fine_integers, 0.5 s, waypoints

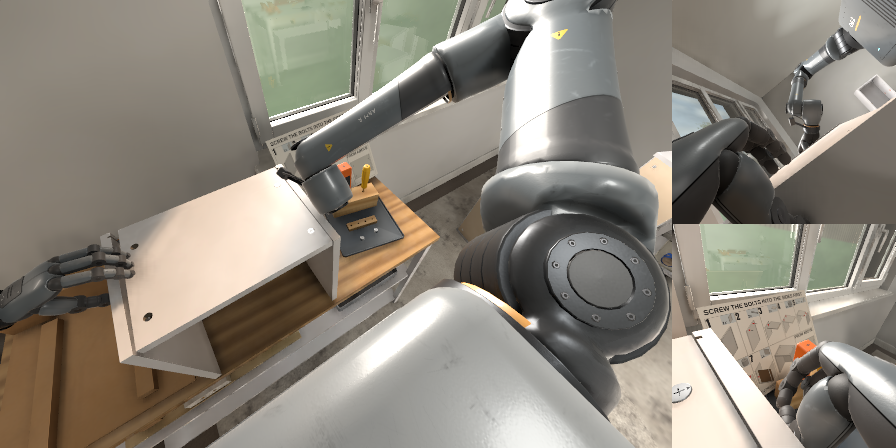R 519 -222 1047, 39 25 -88, 54 -84 1, 0, tips 17 40 107, 24 51 108, 6 44 69, -13 41 61. L 471 205 1104, 0 -76 -65, 0 65 -76, 59, tips 18 -7 123, 27 -83 124, 6 -83 125, -16 -84 121. Base. Head -33 54. Camera 111 -39 1519, 50 -32 -80, -54 -84 0
51911,-22201,104682,-28096,-8343,-6977,0,1657,3961,10700,2428,5084,10837,560,4386,6883,-1331,4127,6147,47052,20470,110398,17,-28504,13144,5908,1793,-746,12346,2684,-8278,12443,560,-8329,12458,-1590,-8396,12112,0,0,0,-5678,9339

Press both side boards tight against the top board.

51949,-21871,104602,-28108,-8324,-6965,0,1729,4085,10639,2427,4980,10757,560,4378,6946,-1318,4134,6144,47201,19598,110323,-2,-28463,13311,4478,1476,-1492,12326,2689,-8250,12475,560,-8353,12452,-1614,-8456,12110,0,0,0,-5674,9338
